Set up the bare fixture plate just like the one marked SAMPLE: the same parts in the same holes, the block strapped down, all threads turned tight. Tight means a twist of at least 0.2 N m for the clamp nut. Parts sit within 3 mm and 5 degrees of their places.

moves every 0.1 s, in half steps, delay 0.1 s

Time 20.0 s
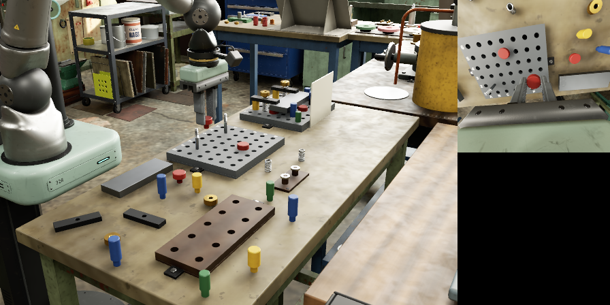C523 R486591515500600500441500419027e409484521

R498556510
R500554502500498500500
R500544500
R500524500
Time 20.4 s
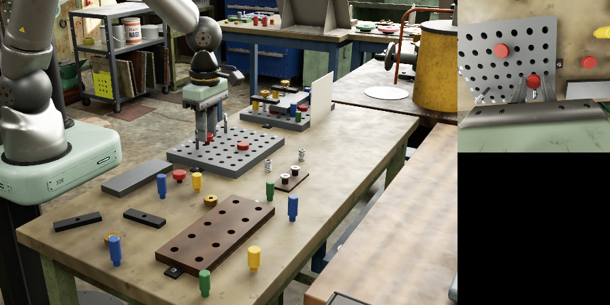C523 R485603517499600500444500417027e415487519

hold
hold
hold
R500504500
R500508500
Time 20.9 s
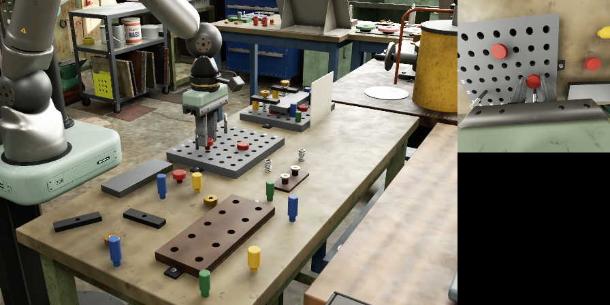C523 R486605517500600500444500417027e417488518

R500510500
R500510498
R498516500
R500520500
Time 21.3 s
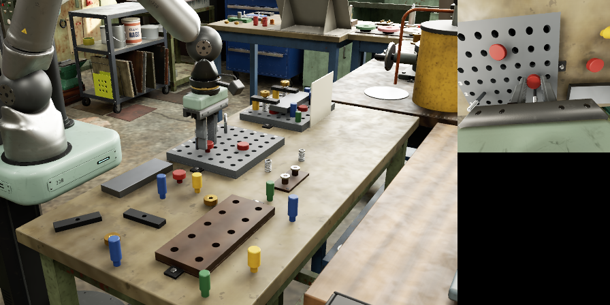C523 R486607517500600500444500417027e418488518

R500514500
hold
hold
R500502500500500500517
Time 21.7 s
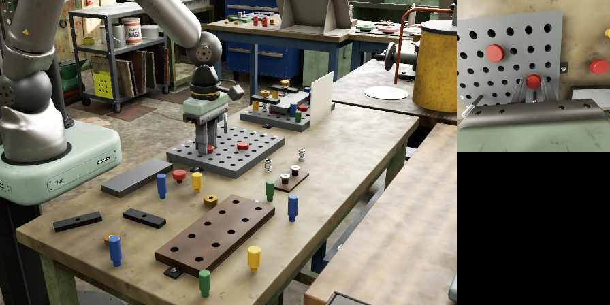C523 R485610517500600500444500417027e419489517

hold
hold
hold
R500488500
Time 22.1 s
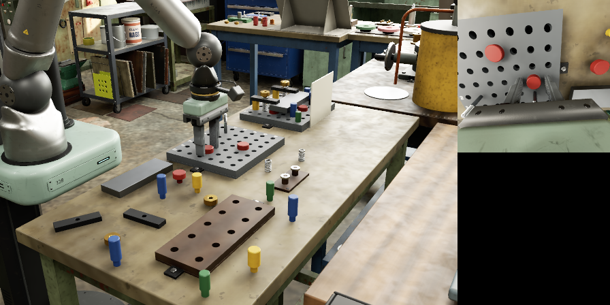C523 R485610517500600500444500417044e420489517

R500468500
R500444498
R498422496
R489428476
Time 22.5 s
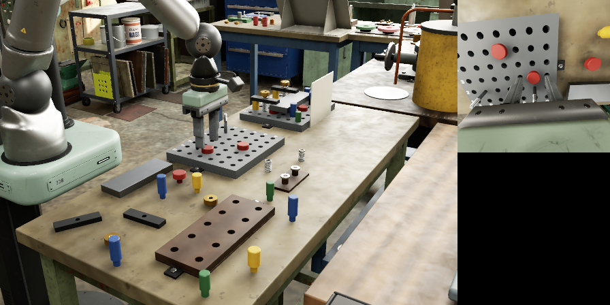C523 R485603517500600500444500417044e415487519

R474458445
R465490421
R459508415
R461518417500500500508
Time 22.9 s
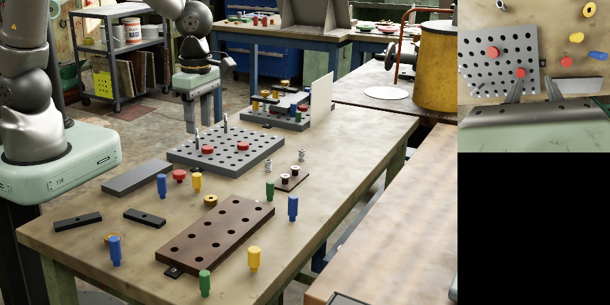C523 R480593507500600500444500417044e406484520

R463526421
R472532439
R485538465
R494530486
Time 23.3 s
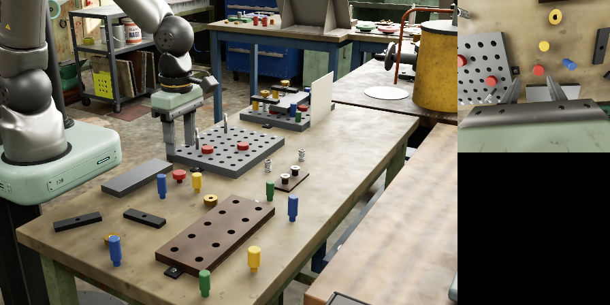C523 R472598490500600500444500417052e405484515

R498514496
hold
hold
hold
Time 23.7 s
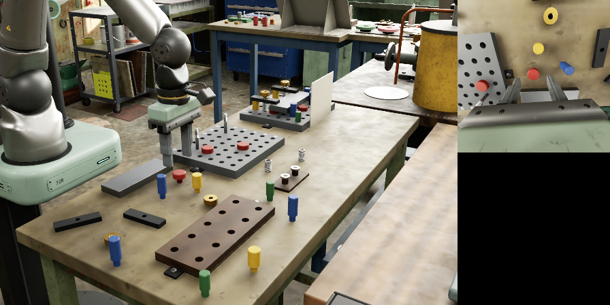C523 R471602488500600500444500417052e407485513

R500520500
R502540500
R500542500
R500532500
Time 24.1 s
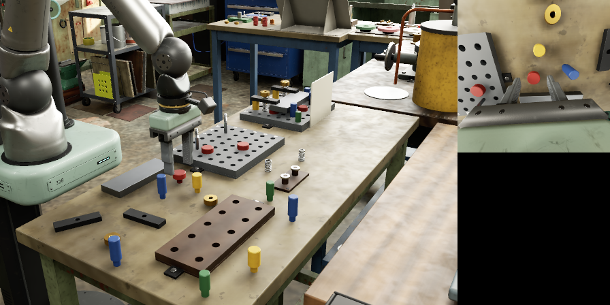C523 R471608488500600500444500417052e409486512

R500518500
hold
hold
R500500500500500500460
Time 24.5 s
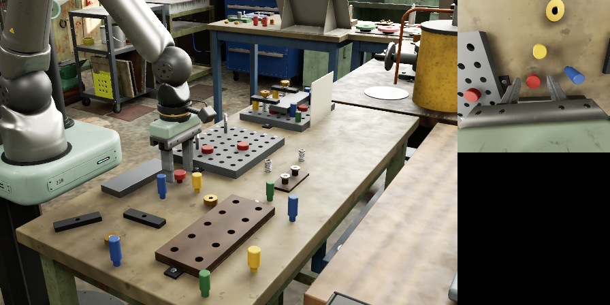C523 R471611488500600500444500417052e412488510

R500500500500500500460
R500500500500500500462
hold
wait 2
R500476500
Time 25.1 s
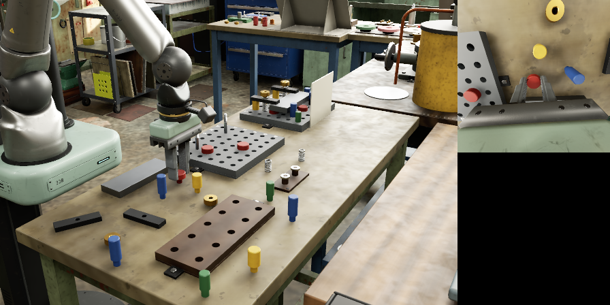C523 R471611488500600500444500417027e412488510

R502450502
R502424506
R509414516
R524432543
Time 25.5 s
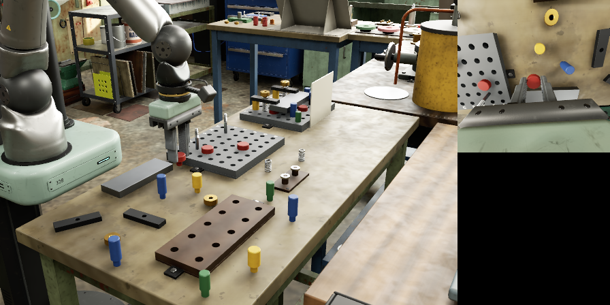C523 R472599489500600500444500417027e406485514

R539460573
R549478586
R549484590
R549488592
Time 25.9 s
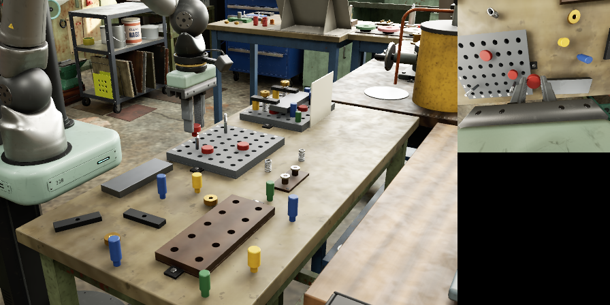C523 R481590505500600500444500417027e405483520

R549488590
R549488588e534510503
R549488588
R549490588
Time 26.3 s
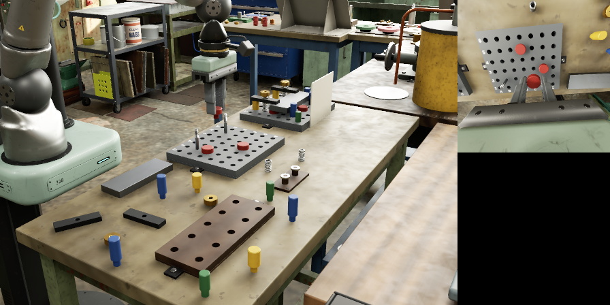C523 R492587525500600500444500417027e412485522

R547496586
R534518565
R521542539
R511558518
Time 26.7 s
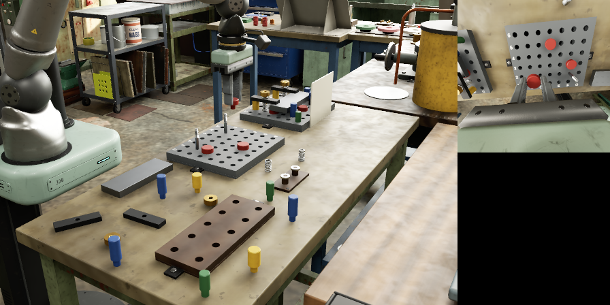C523 R501589541500600500444499417027e422489524

R502564504
R500558500
R500548500
R500528498
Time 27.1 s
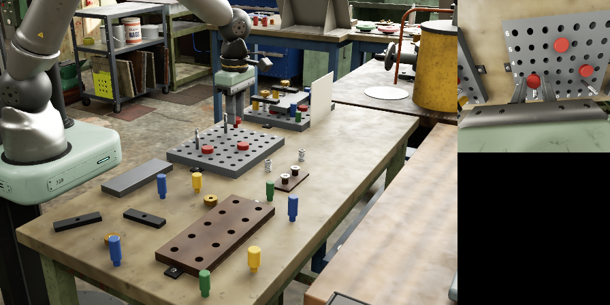C523 R502602542500600500444500417027e429493524

hold
hold
hold
R498502502
R498506502
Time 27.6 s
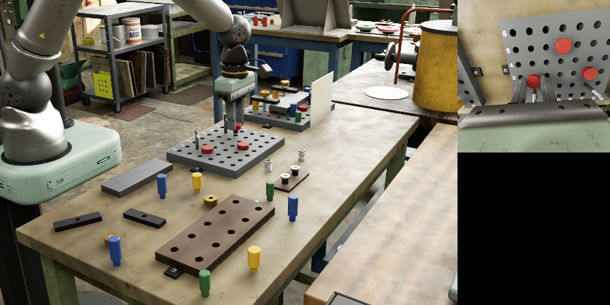C523 R502605542500600500444500417027e431494523

R500510500
R500512500
R500518500
R500522500
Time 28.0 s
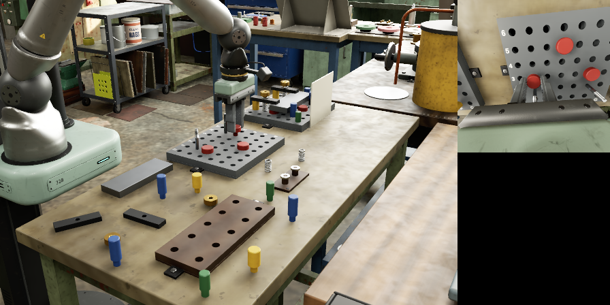C523 R502607542500600500444500417027e431495523

R500514500
hold
hold
R500502500500500500517
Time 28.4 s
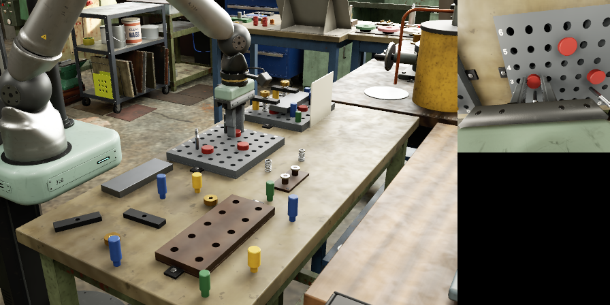C523 R502609542500600500444500417027e433496523

hold
hold
hold
R500488500
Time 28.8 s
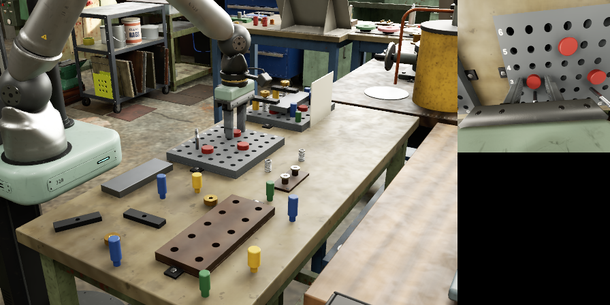C523 R502610542500600500444500417044e433496523

R500466500
R498442496
R496422492
R485426473
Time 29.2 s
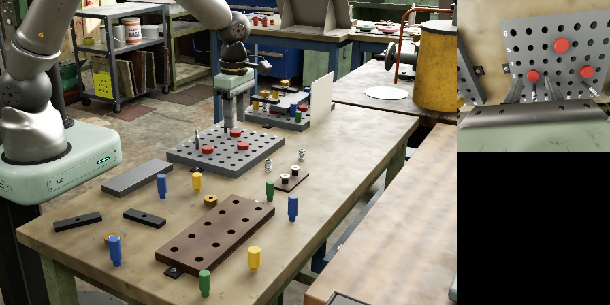C523 R502600542500600500444500417044e429493524

R470454441
R459482419
R455496412
R455500410
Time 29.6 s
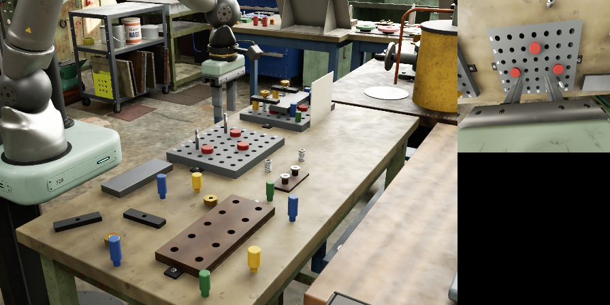C523 R495591528500600500444500417044e418487522

R455500412
R455500412
R455500412
R455500412
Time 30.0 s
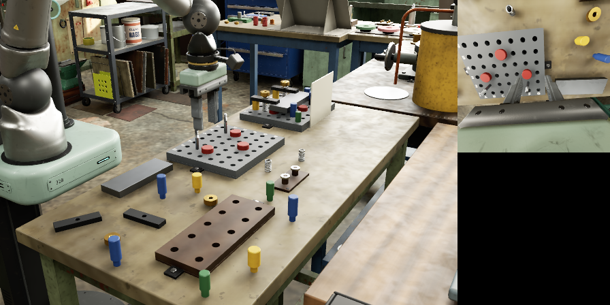C523 R484591509500600500444500417044e409484519

R455502412
R455502412
R455500410
R455502414
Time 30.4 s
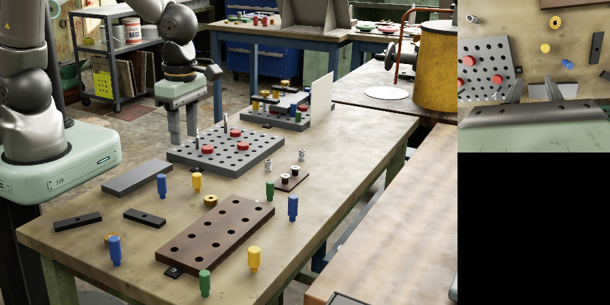C523 R473592489500600500444500417044e403483517

R457506415
R466514433
R481528461
R491528482
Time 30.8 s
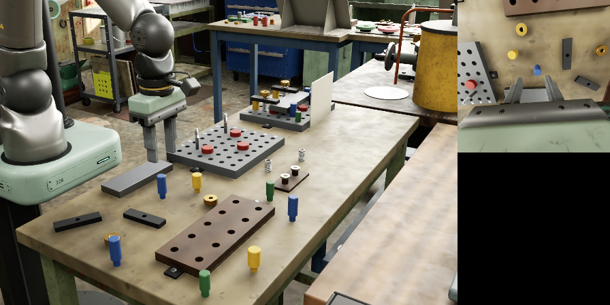C523 R465594473500600500444500417044e401484513

hold
hold
hold
hold
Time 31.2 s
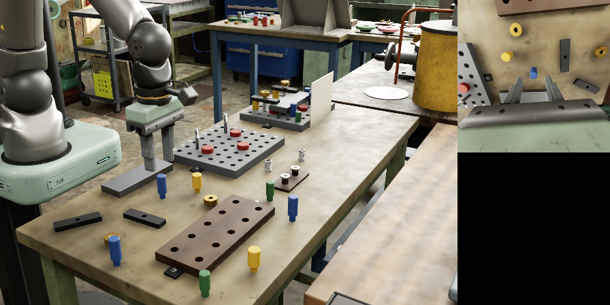C523 R464597472500600500444500417044e403484511

R500522500
R500544500e515512475
R500546500
R500536500
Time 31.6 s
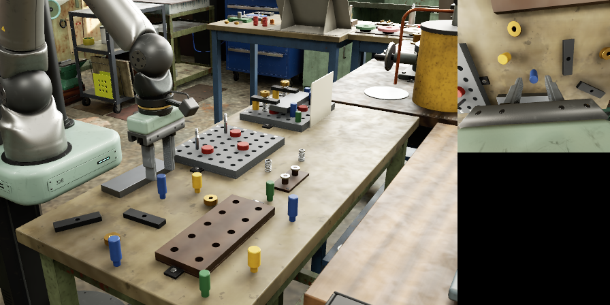C523 R464603472500600500444500417044e404486508

R502520500
R500506500
hold
R500500500500500500460
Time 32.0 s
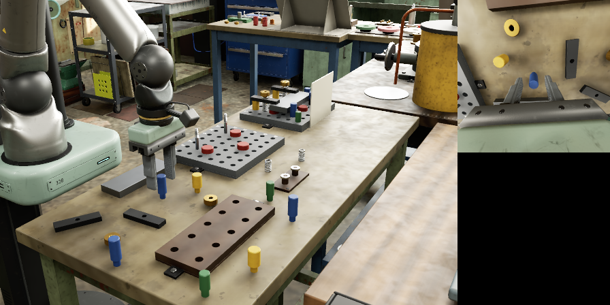C523 R464607472500600500444500417044e407487506

R500500500500500500460
R500500500500500500474
hold
hold
hold
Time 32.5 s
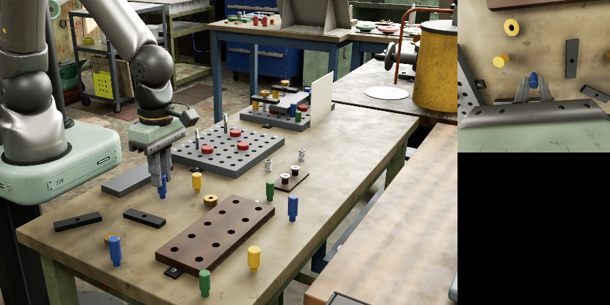C523 R464607472500600500444500417017e407487506

R500476500
R502452502
R508432512
R521426525
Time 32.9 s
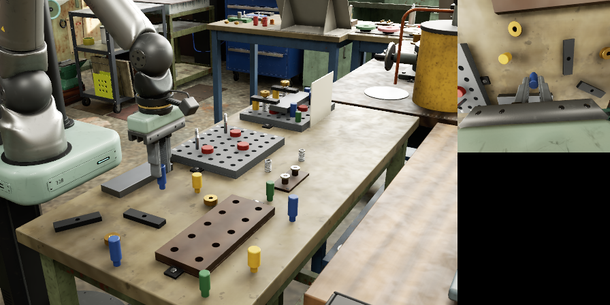C523 R464600472500600500444500417017e404486508

R542452549
R560488568
R569506576
R567508578
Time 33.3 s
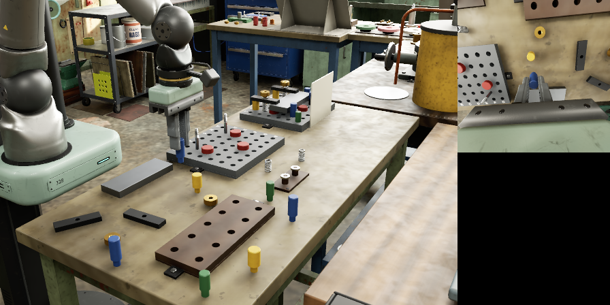C523 R475592484500600500444500417017e404484514

R567510578
R567510576
R563512574
R556518568
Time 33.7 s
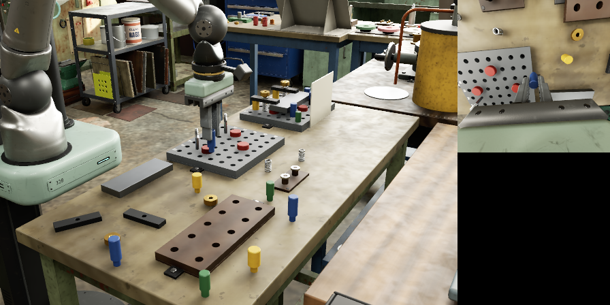C523 R490594500500600500444500417017e413487514

R540528547
R521534523
R506522506
hold
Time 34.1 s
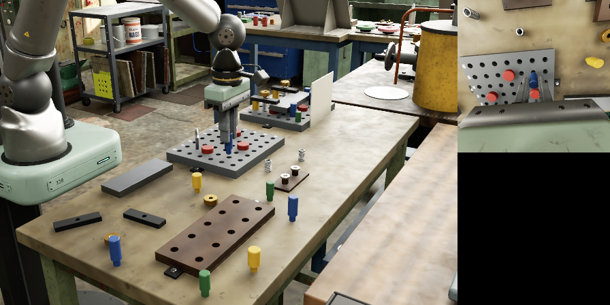C523 R498600509500600500444500417017e422491514

hold
hold
R500502500
R500506500
R502510500
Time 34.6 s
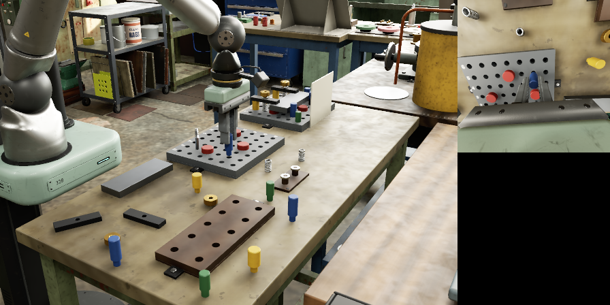C523 R498600509500600500444500417017e423491514

R500512500
R500518500
R500522500
R500514500
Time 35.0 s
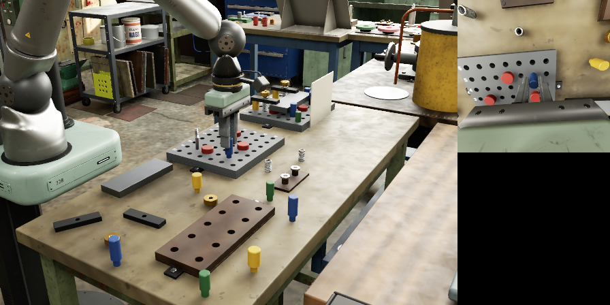C523 R498603509500600500444500417017e424492513

hold
hold
R500502500500500500517
hold
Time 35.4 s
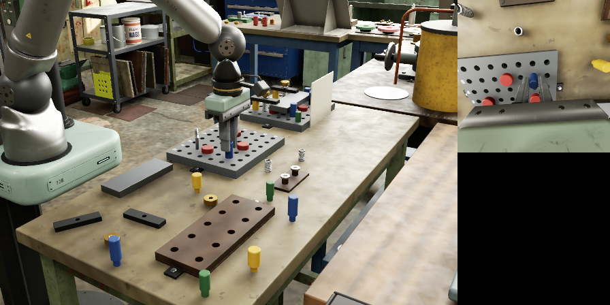C523 R498605509500600500444500417017e425493513

hold
hold
R500488500
R500466500
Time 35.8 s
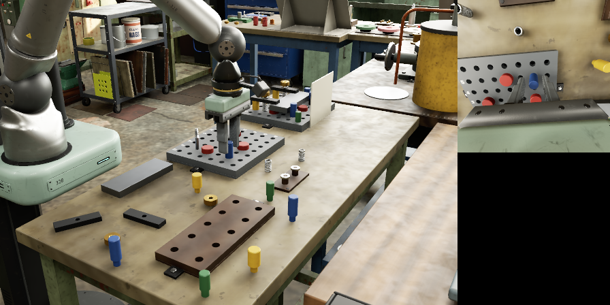C523 R498605509500600500444500417034e425493513

R507448486
R521442459
R532456435
R539480419
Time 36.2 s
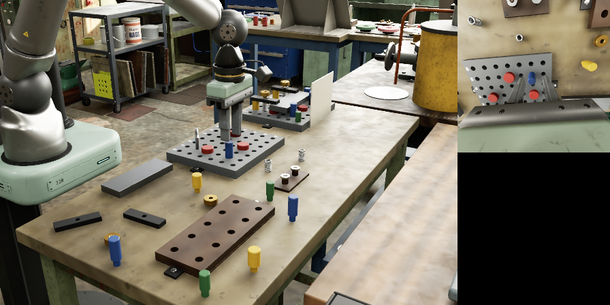C523 R500595505500600500444500417034e422491513

R545496408500500500508
R547500404e536538449
R547498406
R547500406
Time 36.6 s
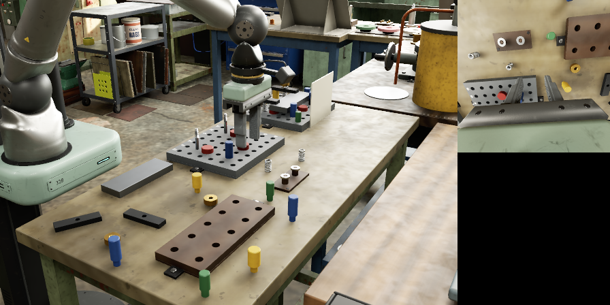C523 R509592485500600500444500417042e428497504

R545500408
R545498408
R545500408
R545504410
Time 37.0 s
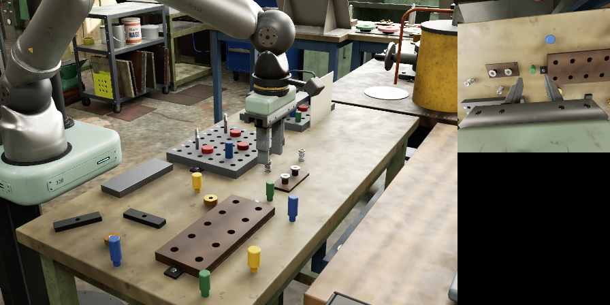C523 R519592464500600500444500417042e437509494

R535514429
R522528457
R511526480
R504514494
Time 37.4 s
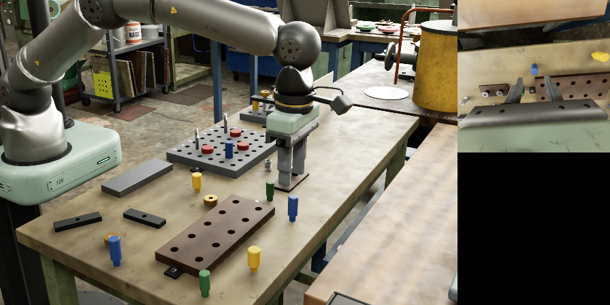C523 R526595449500600500444500417042e445522486

hold
hold
hold
R500520500
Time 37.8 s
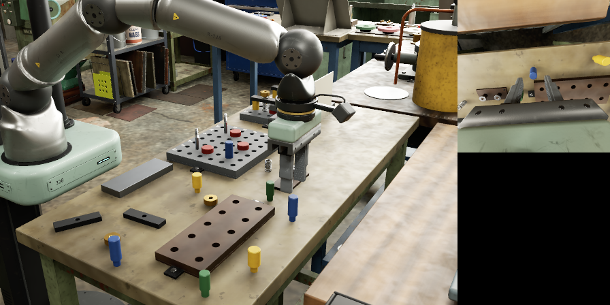C523 R526597448500600500444500417042e445523486

R502542500
R502546500
R500536502
R498520500
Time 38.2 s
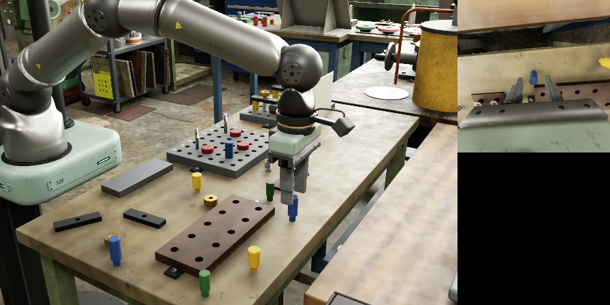C523 R526604448500600500444500417042e446525485

R500508500
hold
R500500500
R500498500500500500460
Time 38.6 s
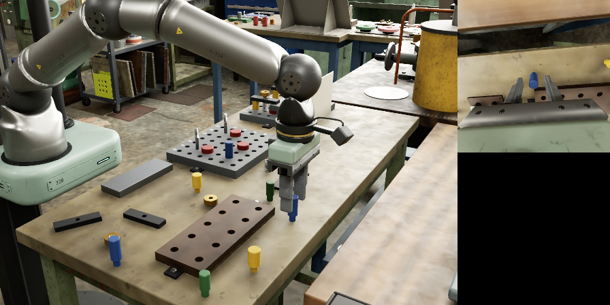C523 R526607448500600500444500417042e447526485

R500500500500502500460
R500500500500500500460
R500500500500500500483
hold
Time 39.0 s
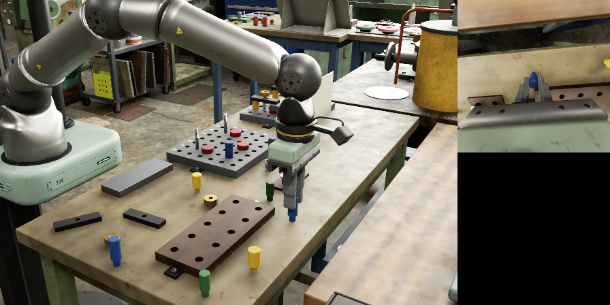C523 R526606448500600500444500417017e446526485

hold
R500476500
R500450502
R497430518
R493428538
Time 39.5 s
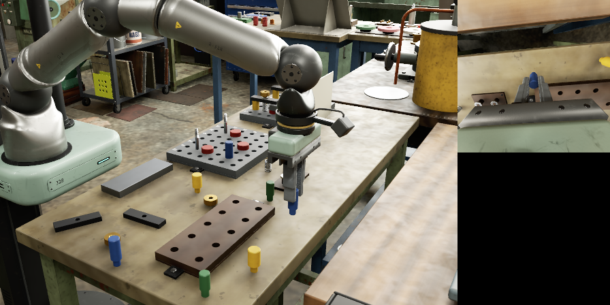C523 R526601448500600500444500417017e446524486

R488452568
R485484593
R486500603
R484502603e479460537
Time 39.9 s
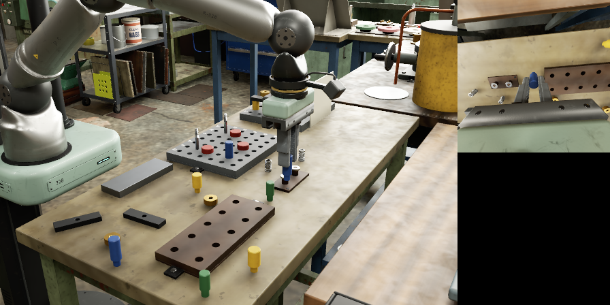C523 R524591462501600500444500417017e441513493

R484504603e481464537
R484502603
R484502605
R484502603
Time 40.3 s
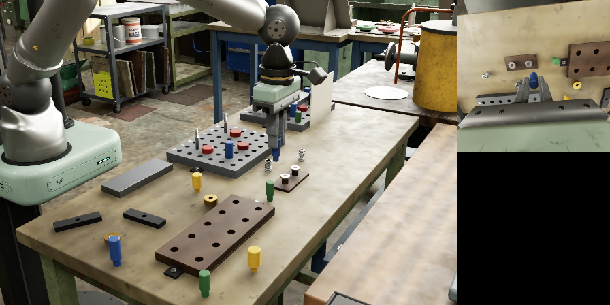C523 R521592485500600500444500417017e437504503

R484502605
R484502605
R484502601
R486504601
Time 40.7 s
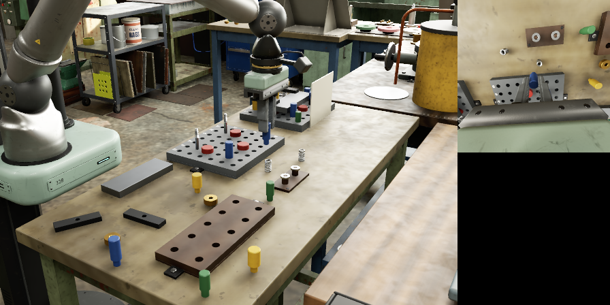C523 R518593509500600500444500417017e435499512

R486510599
R487516589
R490528558
R495534528
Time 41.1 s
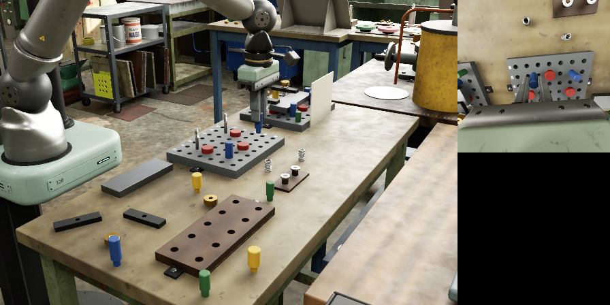C523 R515595530500600500444500417017e434497521

R498524508
R500508502
hold
hold
